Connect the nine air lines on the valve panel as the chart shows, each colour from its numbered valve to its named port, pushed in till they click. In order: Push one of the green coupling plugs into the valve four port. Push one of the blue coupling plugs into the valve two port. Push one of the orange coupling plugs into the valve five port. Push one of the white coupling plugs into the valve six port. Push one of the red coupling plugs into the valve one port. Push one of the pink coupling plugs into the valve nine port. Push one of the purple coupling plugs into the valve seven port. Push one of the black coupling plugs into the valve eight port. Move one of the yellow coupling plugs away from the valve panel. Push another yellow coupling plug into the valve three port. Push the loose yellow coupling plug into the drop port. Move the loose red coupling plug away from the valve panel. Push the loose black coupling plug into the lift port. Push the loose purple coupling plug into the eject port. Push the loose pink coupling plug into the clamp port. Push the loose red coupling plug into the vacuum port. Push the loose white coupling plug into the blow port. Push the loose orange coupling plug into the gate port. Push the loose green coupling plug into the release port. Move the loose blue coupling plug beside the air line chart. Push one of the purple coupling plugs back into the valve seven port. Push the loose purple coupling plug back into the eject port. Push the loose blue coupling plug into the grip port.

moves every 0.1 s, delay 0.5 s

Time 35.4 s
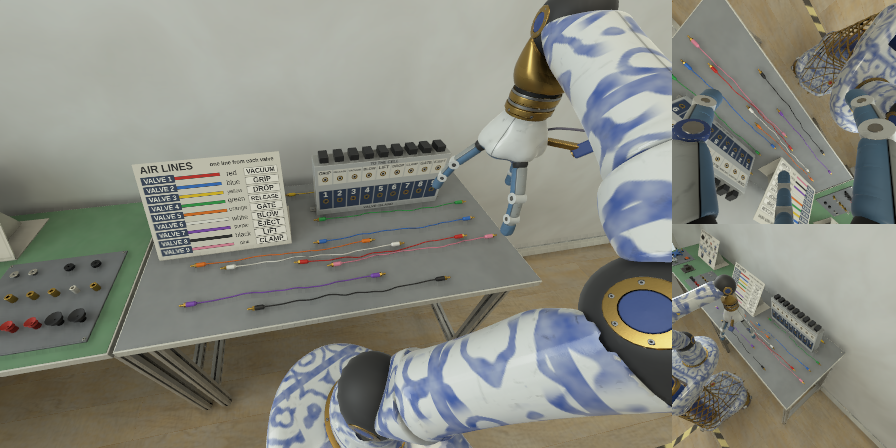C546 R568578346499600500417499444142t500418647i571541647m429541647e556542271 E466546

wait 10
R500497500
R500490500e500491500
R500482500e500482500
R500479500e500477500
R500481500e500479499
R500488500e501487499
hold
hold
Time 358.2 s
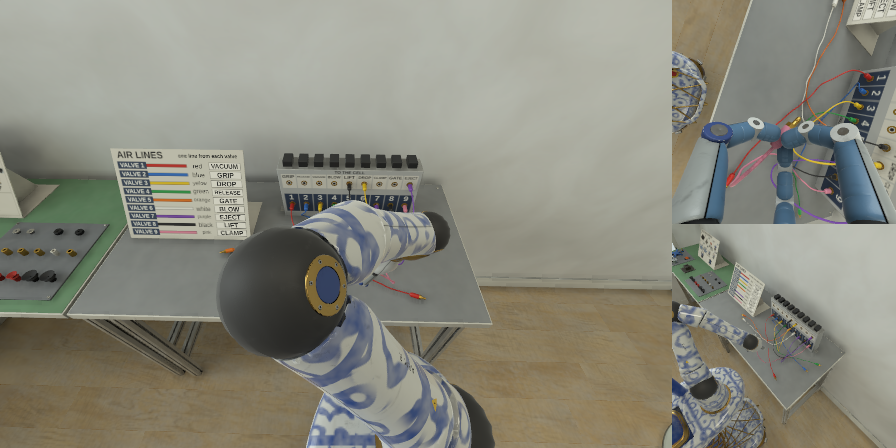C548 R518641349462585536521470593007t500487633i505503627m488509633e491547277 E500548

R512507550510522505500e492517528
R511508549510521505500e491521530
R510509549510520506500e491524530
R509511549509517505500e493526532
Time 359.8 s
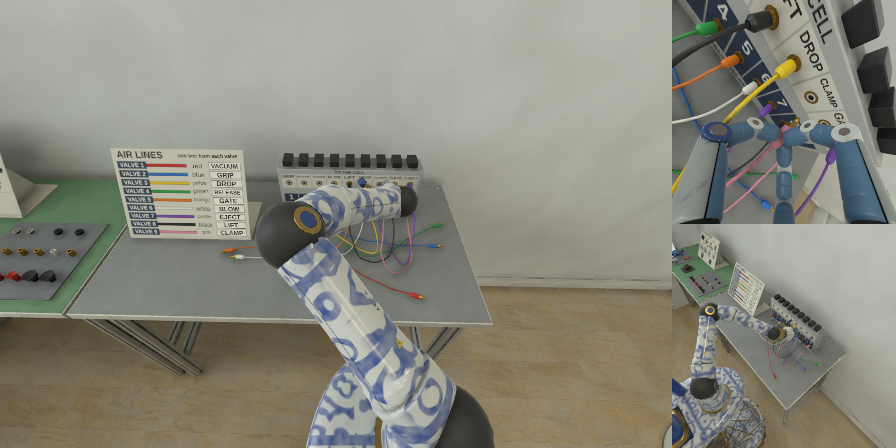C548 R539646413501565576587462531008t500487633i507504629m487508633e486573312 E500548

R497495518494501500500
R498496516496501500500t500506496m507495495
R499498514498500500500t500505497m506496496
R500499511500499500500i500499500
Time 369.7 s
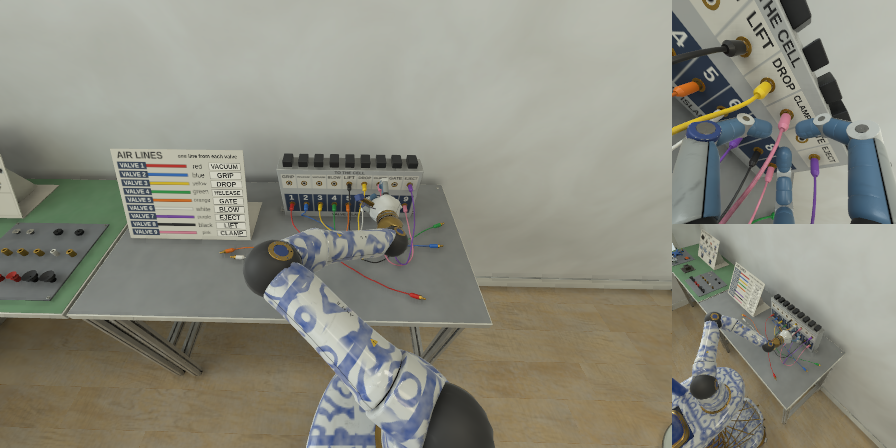C548 R537642417502520598587451509029t500477633i520511633m480511633e475597314 E500548

R506514470484521518500e520451470
R505516473483522516500e525455474
R505515475483523514500e529459480
R505514476483524512500
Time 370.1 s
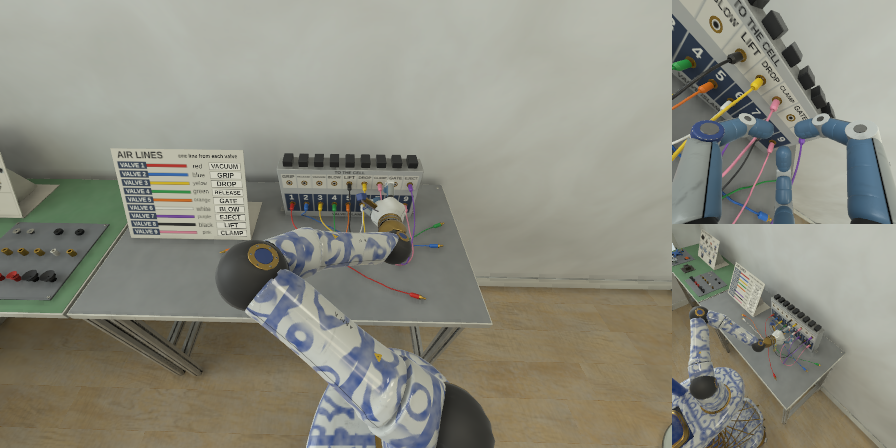C548 R538635401509528595592461503027t500479633i519510632m481511633e473582302 E500548

R505514477483525511500
R505514478484526509500
R505513478484527508500
R504514477485528507500
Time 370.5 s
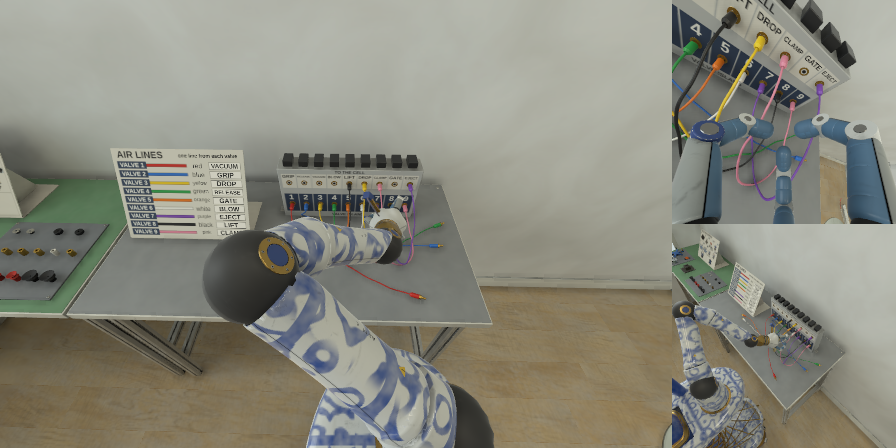C548 R541642388525552581597483481027t500479633i519510632m481511633e479562289 E500548

R505515477486529506500e504504516
R505515477487530504500
R505516477489530503500
R506517476491531502500e485523521
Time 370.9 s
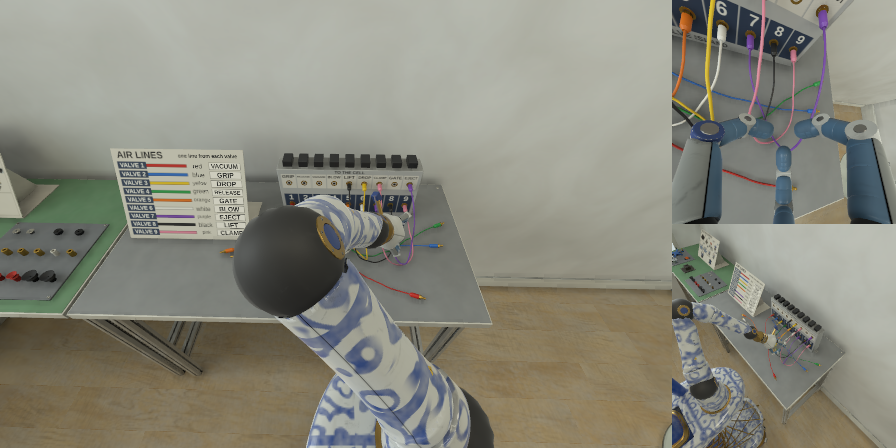C548 R543648377540573555587489451027t500479633i519510632m481511633e491550286 E500548

R507518475492531501500e477531521
R506519475493529499500e477534520
R506520478495526499500e480535520
R505522484497519499500e483534517
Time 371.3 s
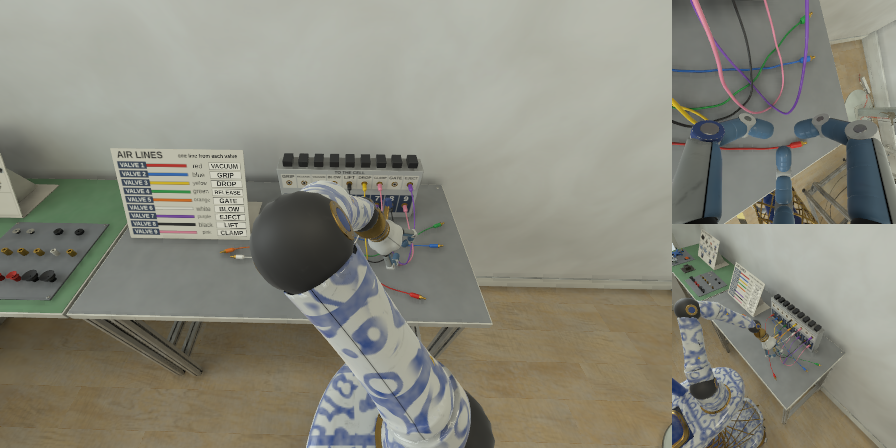C548 R546655367550584522561483423027t500479633i519510632m481511633e493551292 E500548

R503521491498511499500e486529513
R501513496499505500500e493517507
Re498505503
hold
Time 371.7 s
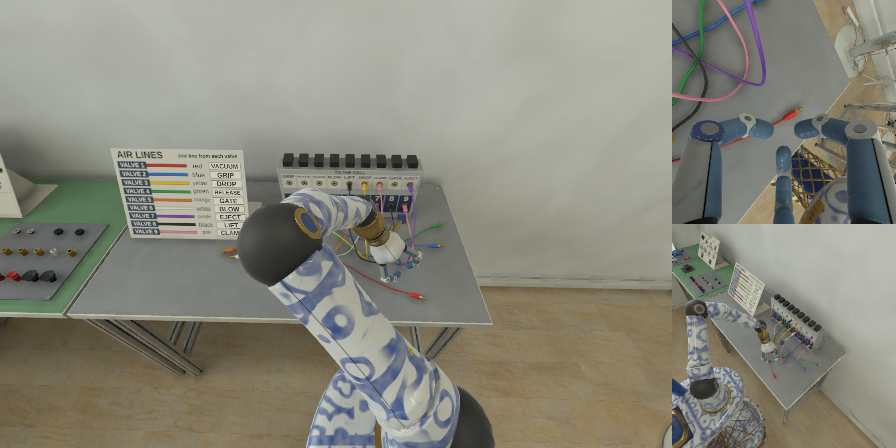C548 R548663355553584491524475406027t500479633i519510632m481511633e486562300 E500548

R500500500
hold
hold
R507505497
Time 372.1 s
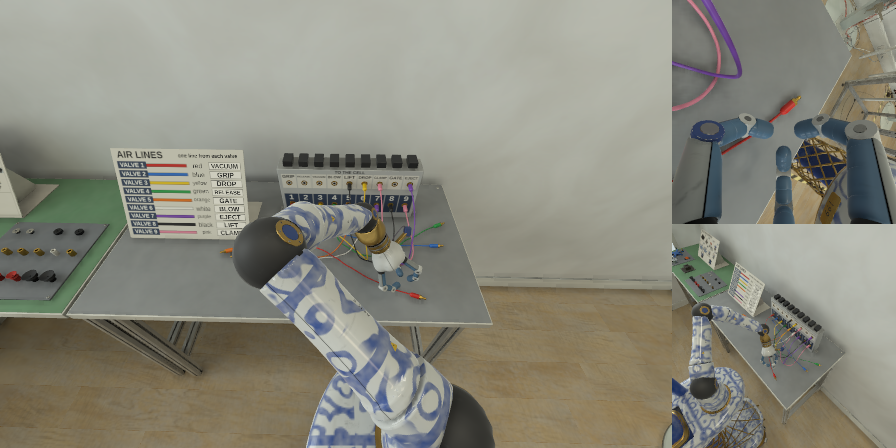C548 R549669352551584481510473404027t500479633i519510632m481511633e480573305 E500548

R515511495
R519515493500499500500
R519516493
R517518493
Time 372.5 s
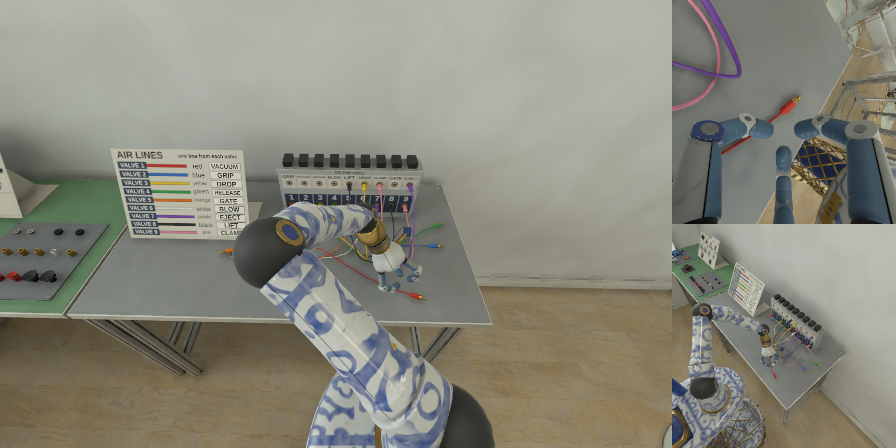C548 R549670352551584482510473404027t500479633i519510632m481511633e480574305 E500548

R514520494
R509518496
R504515498
R501509500
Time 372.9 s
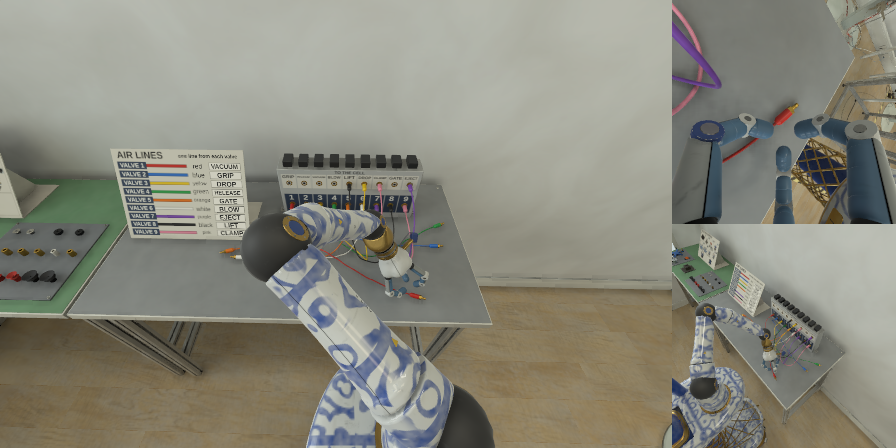C548 R555675350551584482511473404027t500479633i519510632m481511633e481575308 E500548

hold
hold
R501501500t500504500i496498500m504497500
R501500500
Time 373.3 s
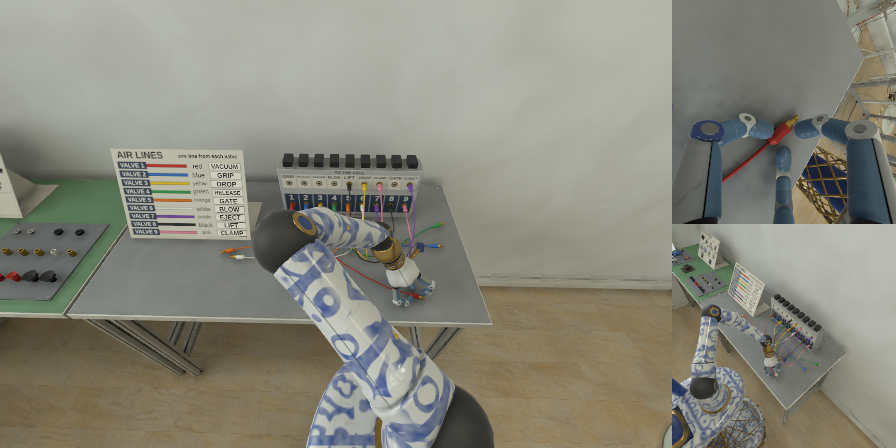C548 R560682348551584482511473404027t500479633i519510632m481511633e483578313 E500548

Rt500504500i496498500m504497500
Rt500504500i496498500m504498500
R500500500i496498500m504498500
Rt500504500i496498500m504498500
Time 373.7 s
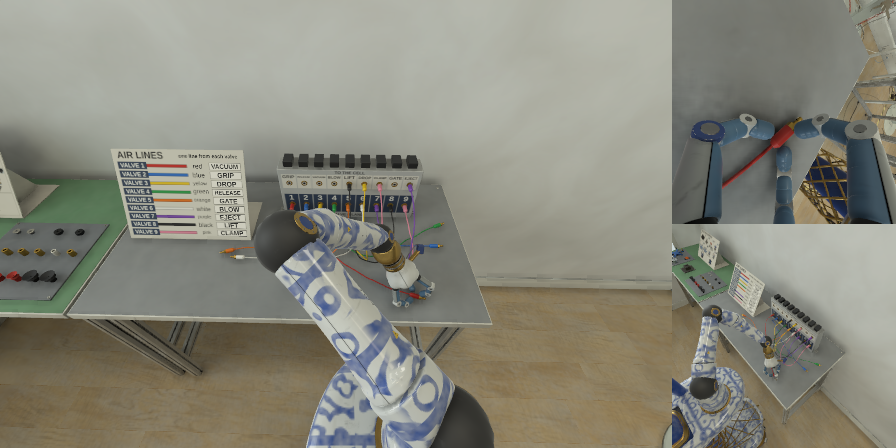C548 R560684348551584482511473404026t500480632i518510632m482511633e483579314 E500548

Rt500501499i498499498m503498498
Rt500501498i496498497m505497496
Rt500502497m505496495
Rt500505497i495497498m507495495
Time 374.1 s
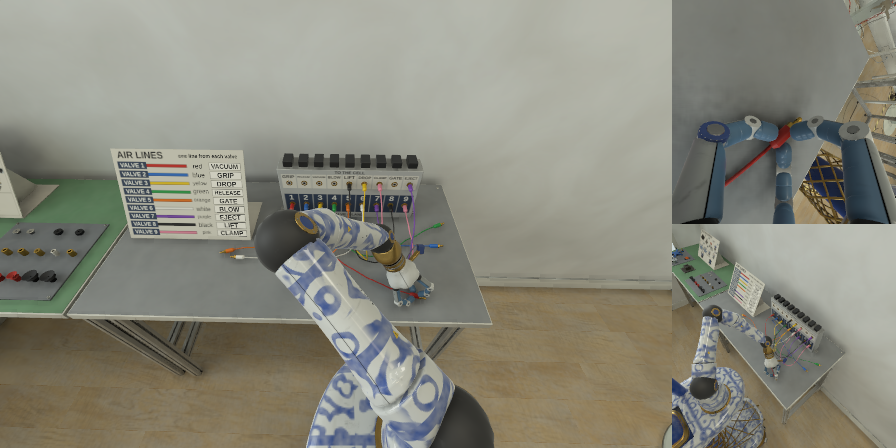C548 R561684348551584482511473404015t500485632i514508633m486508633e483579315 E500548

Rt500506497
Ri497498499
Ri498498500
Rm507494495
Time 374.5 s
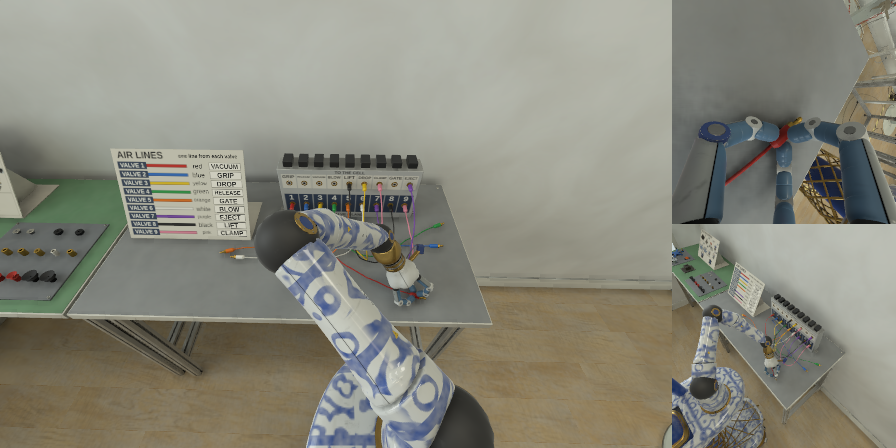C548 R560684348551584482511473404012t500485632i511506631m488507633e483580314 E500548

Ri499499501
hold
hold
R494489502t500508495i496497499m511492491
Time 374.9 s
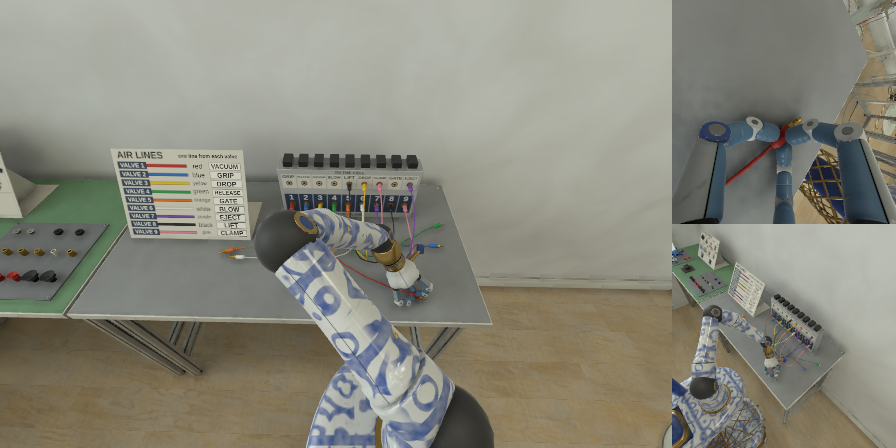C548 R560684348551584482511473404010t500486632i509505630m488508633e483580315 E500548

R487476504500499500500t500510493i493496496m513490488
R476467504501494500500t500508495i496497498m510491491
R467464503501488501500t500508494m511491490
R461465501501482501500t500509493i497498499m512490489
R458467499502478501500t500510493i496498499m513489488
R456469499502476501500
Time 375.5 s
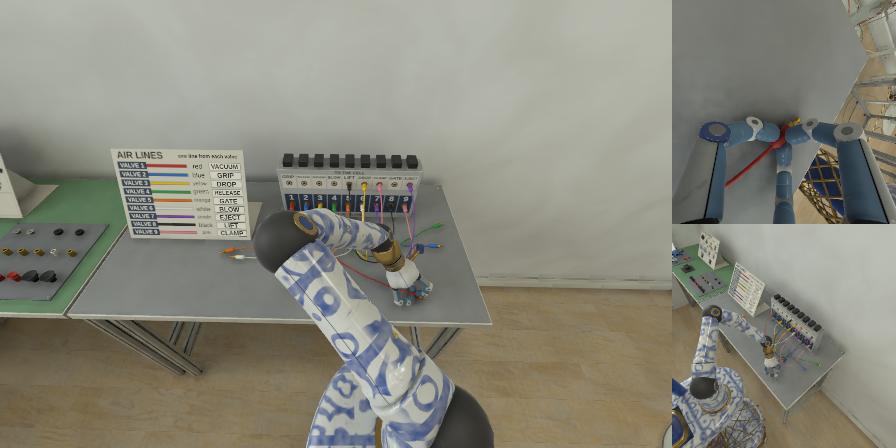C548 R560682348551584482511473404010t500486633i509505631m488507633e483579313 E500548

R455469498502475501500i497498500m512489489
R455470498502474501500t500509493
R455470498503474502500
R455470498503474502500i498499501m511489489e522475455
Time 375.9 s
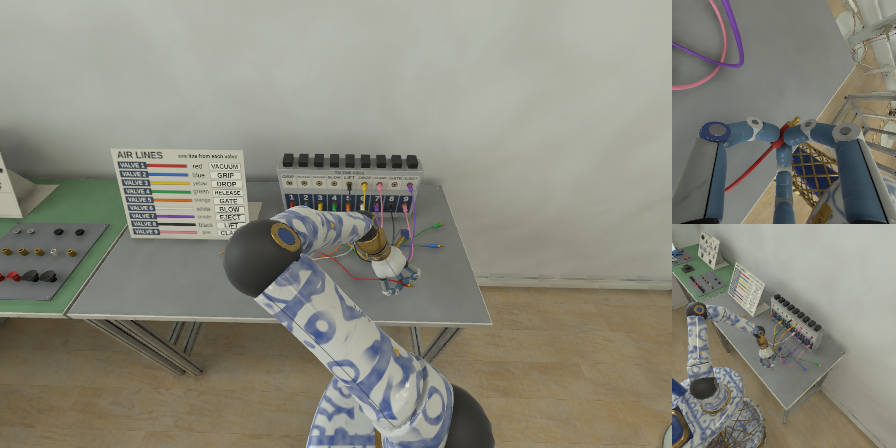C548 R547668350552585492526475407009t500486633i508504630m488507633e479568298 E500548

R455470498503474502500i499500501
R455470499503473501500
R456471502503473501500i500500502
R462477509503474500500m510490489
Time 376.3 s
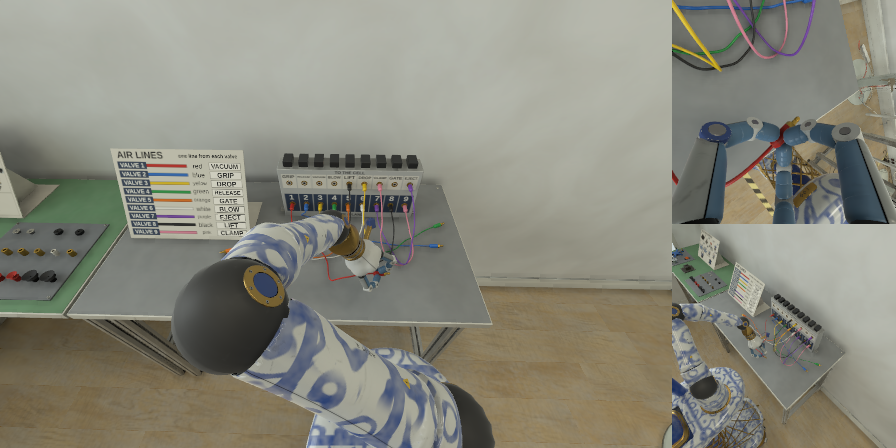C548 R528655350550586514558479421009t500486633i508504630m488507633e479557275 E500548

R468484519504474499500
R476492532505474497500
R484500542507475495500
R489505549508476494500i501500502m510490490
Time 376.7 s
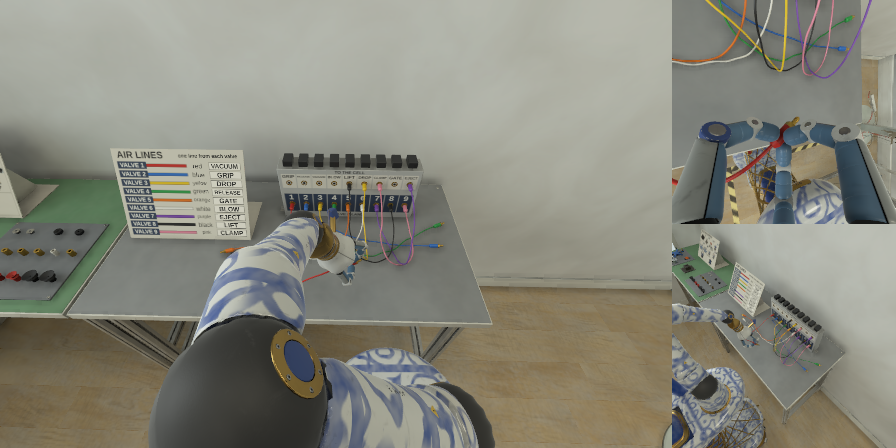C548 R509642350538586535584484448009t500486633i508504630m488507633e489547257 E500548

R491507551509476493500
R492508552510477493500
R493509552510478493500
R494511553509480493500
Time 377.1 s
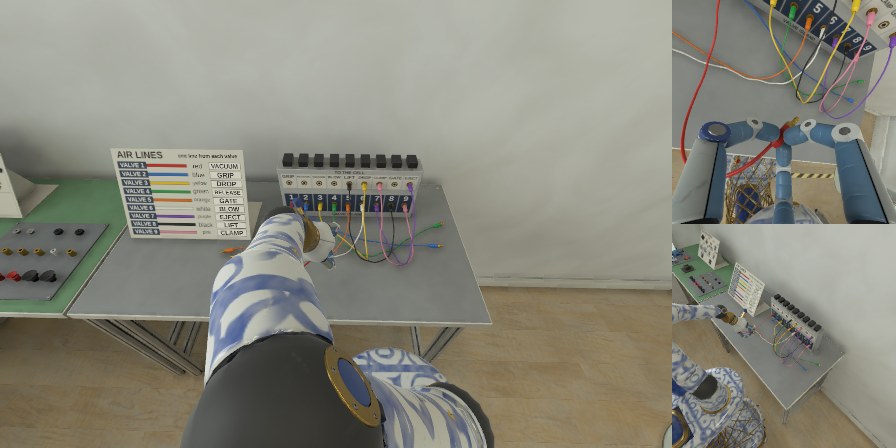C548 R495635358523583551597484481009t500486633i508504630m488507633e495543256 E500548

R496514552508483494500
R498517550506488496500
R499517547504493498500
R501513541
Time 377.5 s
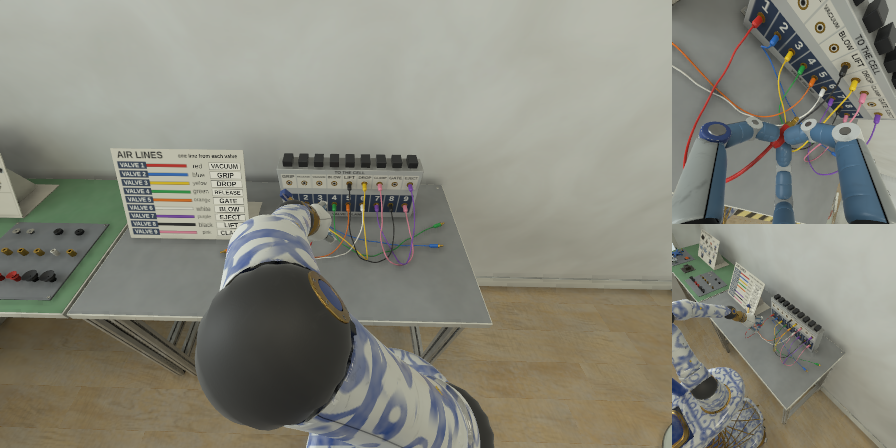C548 R491637379512574566596474511009t500486633i508504631m488507633e491546270 E500548

R501507531
R501502516
R501501506
Rt500507494i500500501m509491491
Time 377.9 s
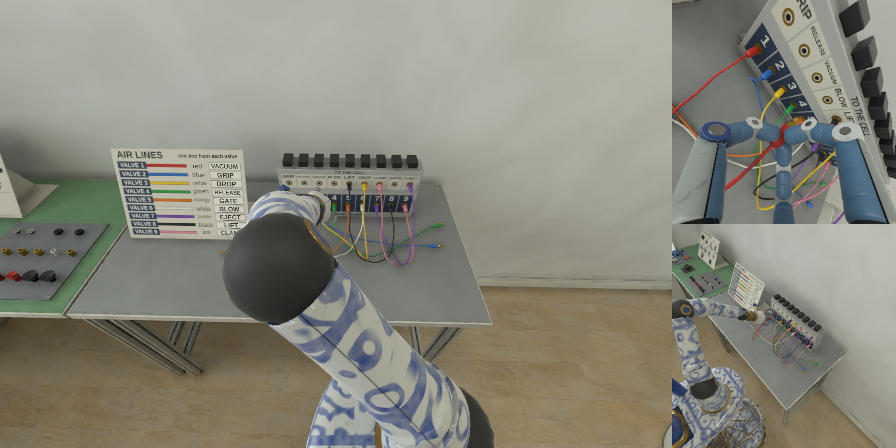C548 R489642401503566575588463529009t500486633i508504631m488507633e489553288 E500548

R501500500t500506496i501501502m508492493
R501499501
R499499507t500507495i501501501m508492492
R498498514500499500500m509492492
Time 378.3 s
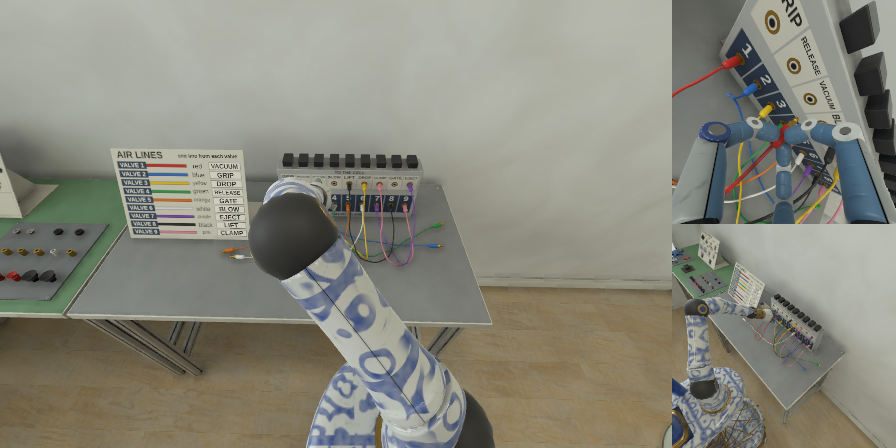C548 R488646414502565576587461531009t500486633i508504631m488507633e490558300 E500548

R499499517
R500498516m509491492
R499499513t500508494m509491491
R500499511i499500501
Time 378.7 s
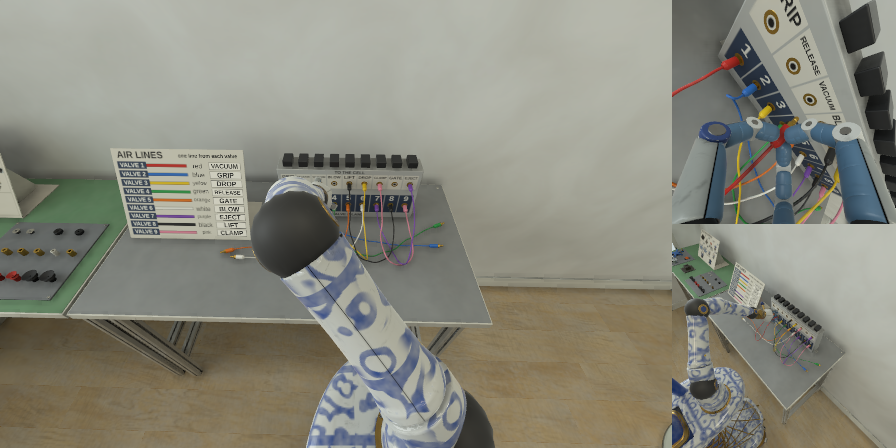C548 R489646414501564576587462531010t500486633i509505631m488507633e490558300 E500548

R501499508
R501498506
R500498506m510490490
R500499507t500509493i498499500m511490490
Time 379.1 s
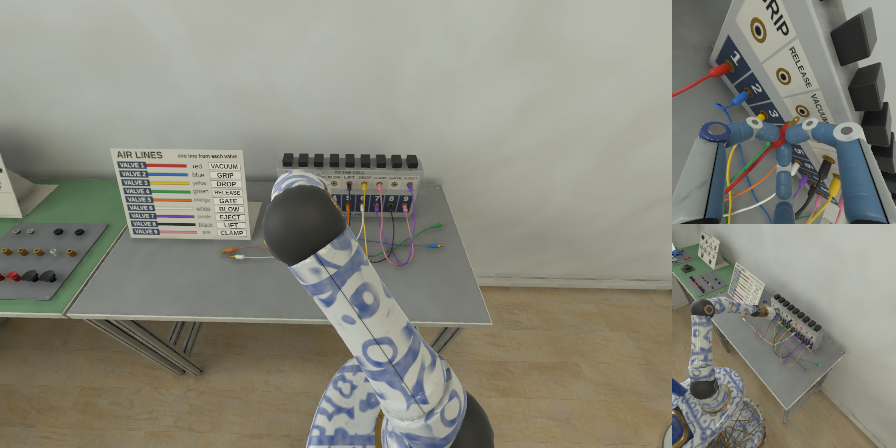C548 R488645420501565576587461532010t500486632i509505631m488507633e492559305 E500548

Rt500511492i496498498m513489488
Ri495497497m514489487
Rm514489488
hold
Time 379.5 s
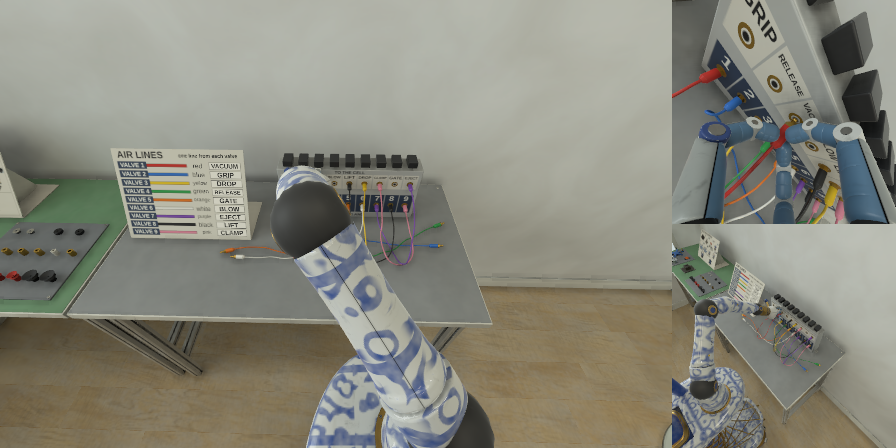C548 R488645424501565576587462532010t500486632i509505631m488507633e494560308 E500548

hold
R500500501t500509494i497498498m511491491
R500500499502500500500t500503498i499499499m504497497
R500502496507500500500t500499500i501500500m499500500
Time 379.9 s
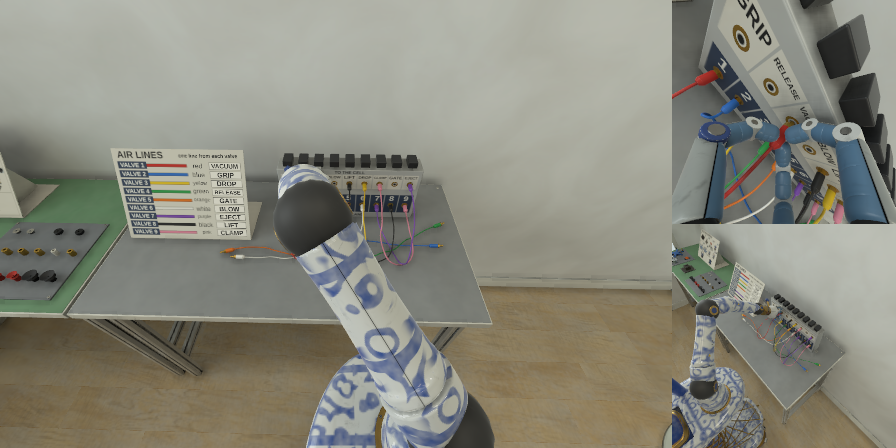C548 R488645425501565576587462532010t500486632i509505631m487506632e494561309 E500548

R500504493513500500500t500498500i501501500m499500500e460521479
R500504491516501500500t500498500i502502501m498500500e449533473
R500503490517501500500t500498500i502502500m497501500e448542471
R500502491518501500500t500498500i502501500
R501502492518501499500i502501499
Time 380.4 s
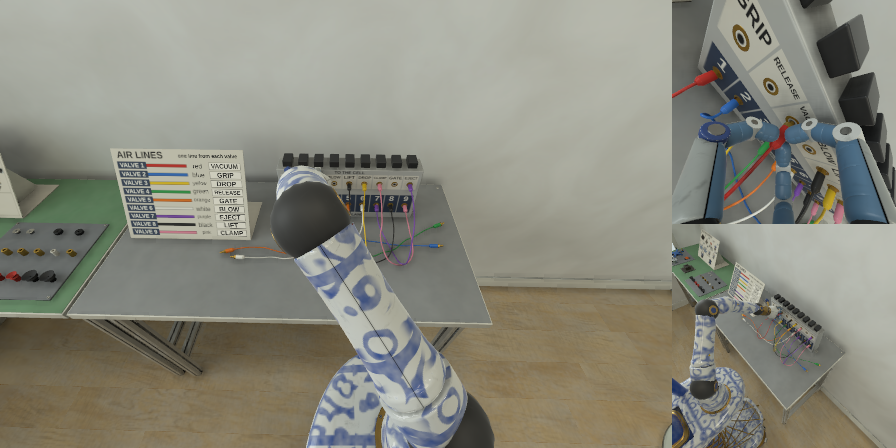C548 R488645425501563578587461531010t500485632i509505631m487507632e493561308 E500548

R501502492518501499500
R501501493517501500500i503502500
R500500495512501500500
Ri502501501m500501500
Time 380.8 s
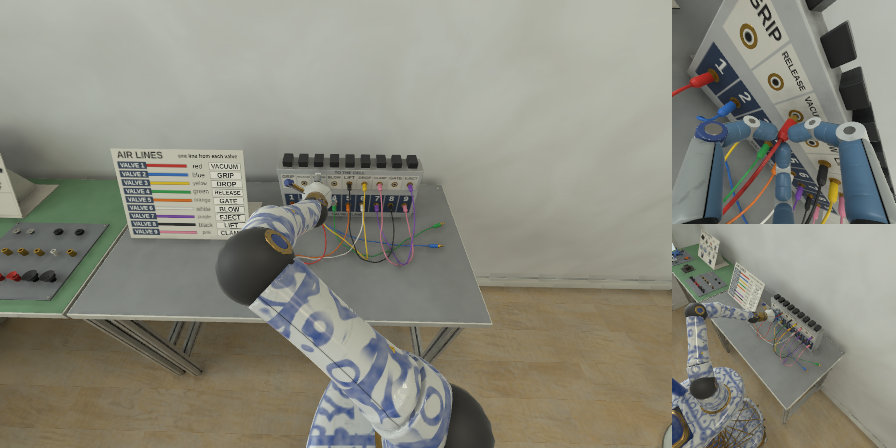C548 R488646422501545589587456522016t500483632i512507632m485508633e477572299 E500548

hold
hold
Rt500503500i498499501m503499500
Rt500505500i496498500m505498500
